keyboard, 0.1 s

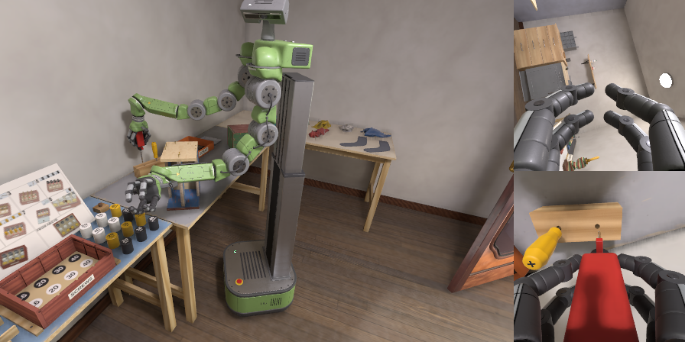R -654 604 1427, -18 97 15, -63 0 -78, 34, tips 19 -24 145, 18 26 145, -18 24 145, -18 -23 145. L -318 448 621, 9 -21 -97, -21 -96 19, 11, tips 18 14 147, 18 -14 146, -18 -14 147, -18 14 146. Base. Camera 1620, 2 47 88, 100 -5 0

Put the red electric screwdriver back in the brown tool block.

R> d2 f7 x15
